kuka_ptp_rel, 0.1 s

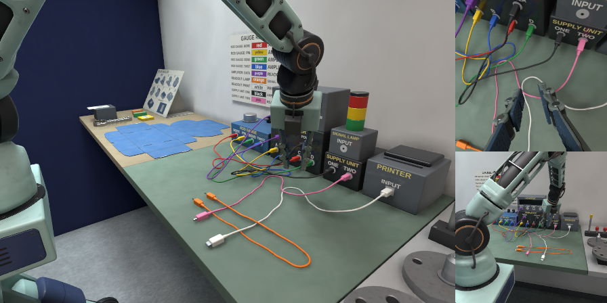R joints 54 43 43 95 -10 37 -50, 609 -140 105, 35 25 -90, 57 -82 -1, 28. Torso joints 305. Base. Camera 131 -537 355, 54 77 -35, 81 -58 -3

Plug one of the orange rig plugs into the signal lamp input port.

PTP_REL {A1 2.36, A2 0.16, A3 2.88, A4 1.57, A5 -0.43, A6 2.37, A7 -5.85}
